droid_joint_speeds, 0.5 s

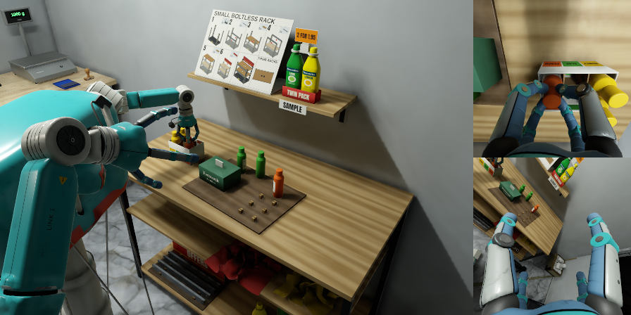R joints 69 40 -18 127 82 -78 110, 373 -33 560, 31 83 -46, 94 -33 4, 126, tips 0 -73 123, 72 0 123, 0 72 123, -72 0 123. L joints -42 54 43 81 68 -85 -22, 56 748 118, 1 0 -100, -93 -37 -1, 19, tips 0 16 122, 16 0 122, 0 -17 122, -16 0 122. Torso joints 563. Base. Camera 675 -564 905, -25 81 -52, 96 28 -1

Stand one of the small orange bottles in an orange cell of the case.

[0.00, 0.00, 0.00, 0.00, 0.00, 0.00, 0.00, 0.00, 0.000, 0.000, 0.000, 0.000, 0.000, 0.000, 0.000, 0.000, 0.000, 0.000, 0.000, 0.000, -0.05, 0.02, 0.06, 0.07, 0.03, -0.05, 0.03, 0.76, 0.000, 0.056, 0.027, 0.074, 0.000, 0.041, 0.000, -0.074, 0.041, -0.071, 0.000, 0.040, 0.000, 0.000, 0.000, 0.000]
